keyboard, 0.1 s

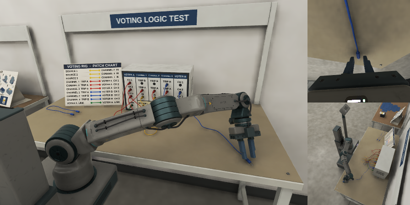R 365 515 637, 10 87 -48, 98 0 20, 27. Base. Camera 544, -2 39 92, 100 4 0

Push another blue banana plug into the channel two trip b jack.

> f4 s1
